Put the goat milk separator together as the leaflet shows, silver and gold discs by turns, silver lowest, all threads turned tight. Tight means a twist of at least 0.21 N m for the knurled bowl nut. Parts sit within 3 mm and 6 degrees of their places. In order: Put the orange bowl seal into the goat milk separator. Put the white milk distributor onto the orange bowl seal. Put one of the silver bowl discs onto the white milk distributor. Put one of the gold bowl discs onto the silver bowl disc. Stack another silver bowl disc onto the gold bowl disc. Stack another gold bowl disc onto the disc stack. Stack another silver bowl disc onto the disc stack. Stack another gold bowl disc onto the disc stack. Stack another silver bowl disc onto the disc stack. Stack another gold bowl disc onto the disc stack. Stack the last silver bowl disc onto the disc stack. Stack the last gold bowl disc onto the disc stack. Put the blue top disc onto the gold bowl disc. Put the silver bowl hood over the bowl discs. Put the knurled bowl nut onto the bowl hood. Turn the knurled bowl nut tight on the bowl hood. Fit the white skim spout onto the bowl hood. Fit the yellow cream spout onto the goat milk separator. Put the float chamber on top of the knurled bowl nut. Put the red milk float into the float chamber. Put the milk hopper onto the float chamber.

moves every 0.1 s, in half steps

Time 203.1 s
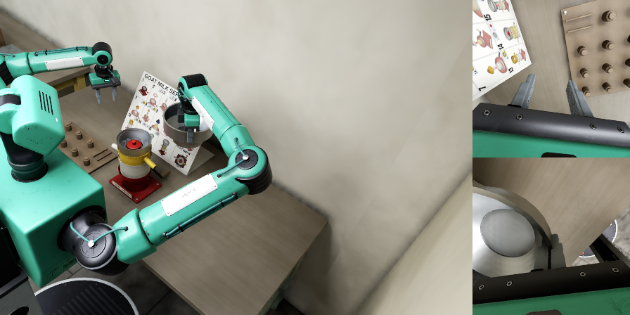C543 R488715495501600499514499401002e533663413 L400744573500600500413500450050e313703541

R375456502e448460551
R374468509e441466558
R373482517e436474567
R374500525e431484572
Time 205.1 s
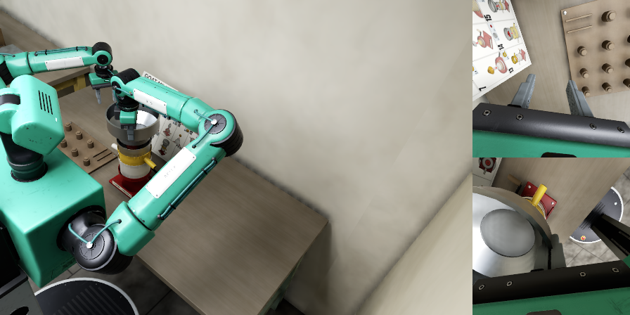C543 R442718490501600500513500401002e514654432 L400744573500600500413500450050e313703541

hold
R501502496
R501510496502500502500
R499512496
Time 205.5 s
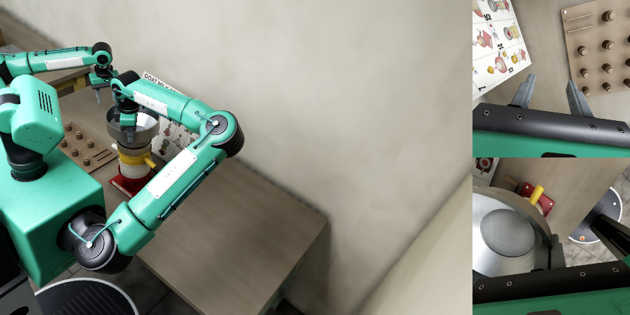C543 R442719489501600499513499401002e515655431 L400744573500600500413500450050e313703541

R500510498
R500506498
R499504496500500500528
hold
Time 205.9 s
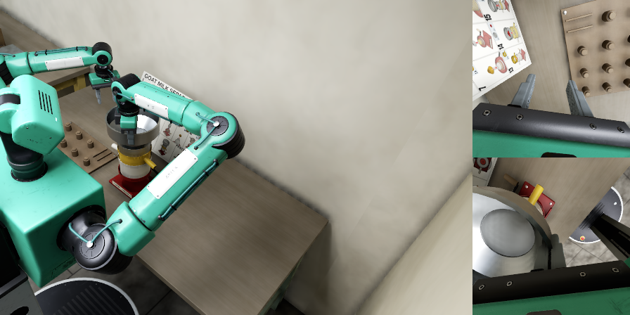C543 R442721489500600499513499401009e515656432 L400744573500600500413500450050e313703541

hold
hold
hold
hold
R500482498
